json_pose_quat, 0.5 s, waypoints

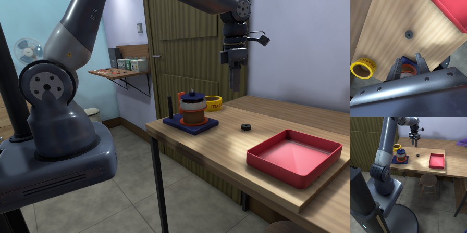R 575 -48 969, 0 0 -100, -45 -89 0, 38. Base. Camera 118 -603 1134, 37 86 -34, 90 -42 -8
{"arm": {"position": [0.575, -0.048, 0.969], "rotation": [0.000, 0.973, -0.231, 0.002], "gripper": 0.038}, "base": [0.000, 0.000, 0.000]}

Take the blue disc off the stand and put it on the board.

{"arm": {"position": [0.507, 0.026, 1.000], "rotation": [0.000, 0.974, -0.226, 0.000]}}
